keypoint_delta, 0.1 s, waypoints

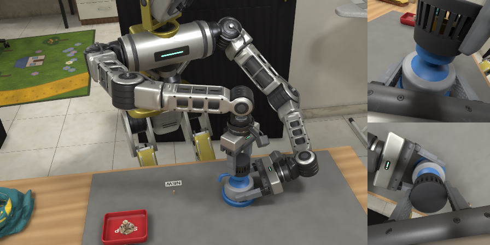R 109 735 825, 0 100 0, -69 0 -73, 59. L 102 818 825, -95 29 -8, -8 0 100, 84. Base. Camera 866, -4 58 82, 100 6 0

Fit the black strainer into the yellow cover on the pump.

R500503500514500452486500548 L500502500501500490499500510 B500500500
